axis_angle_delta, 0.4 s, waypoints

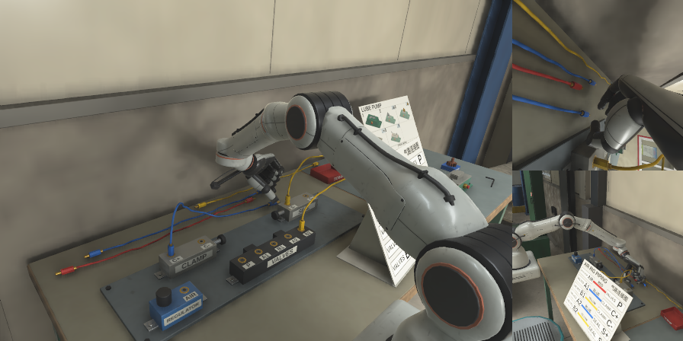R 742 -374 37, -44 -50 -74, 76 -65 -1, 17, tips 24 40 155, 24 94 156, 9 61 105, -14 57 94, -30 55 84. Base. Camera 3 441 627, 66 -63 -42, -67 -74 5

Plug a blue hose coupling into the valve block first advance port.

position: -0.1 -0.7 -3.1; rotation: -0.24 -0.22 0.95 1.5; gripper: 1.7; thumb: -0.1 0.1 -0.1; index: 0.0 0.0 0.0; middle: 0.0 0.0 0.0; ring: 0.0 0.0 0.0; little: 0.0 0.0 0.0
base: 0.0 0.0 0.0
